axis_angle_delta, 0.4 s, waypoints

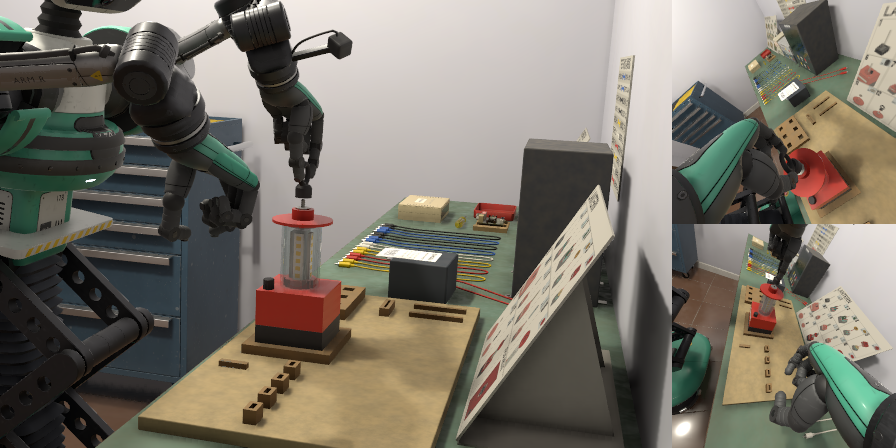R 446 -367 236, -15 8 -99, 48 88 -1, 15, tips 18 26 107, 17 68 108, 6 44 74, -10 41 66, -22 39 60. L 472 -46 279, 7 -1 -100, -10 -100 1, 19, tips 15 -23 124, 14 -69 125, 6 -45 63, -10 -42 56, -22 -42 51. Base. Camera 800 -1215 438, -23 95 -19, 97 24 4

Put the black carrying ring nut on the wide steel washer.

right position: 0.0 0.0 0.0; gripper: 1.6; thumb: 0.0 0.0 0.0; index: 0.0 0.0 0.0; middle: 0.0 0.0 0.0; ring: 0.0 0.0 -0.1; little: 0.0 -0.1 -0.1
left position: -0.1 0.0 -0.7; gripper: 0.4; thumb: 0.1 -1.4 -0.3; index: 0.2 1.3 -0.3; middle: 0.0 0.0 0.0; ring: 0.0 0.0 0.1; little: 0.0 0.0 0.0
base: 0.0 0.0 0.0
